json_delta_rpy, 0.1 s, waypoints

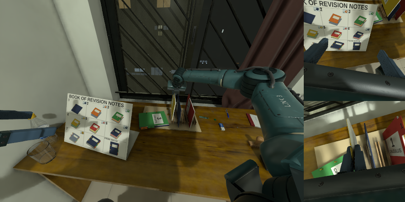R 643 -425 956, 50 -27 -82, -51 -86 -2, 5. L 403 175 1113, 54 -56 -63, -75 -66 -5, 110. Base. Camera 112 -34 1307, 77 -32 -55, -38 -93 0

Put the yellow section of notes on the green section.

{"right": {"position": {"x": -8.9, "y": 13.3, "z": 24.0}, "rotation": {"roll": 4.3, "pitch": -8.3, "yaw": -7.5}, "grip": 0.00}, "left": {"position": {"x": -0.1, "y": 0.0, "z": -0.2}}, "base": {"forward": 0.0, "left": 0.3, "turn_left": 0.0}}
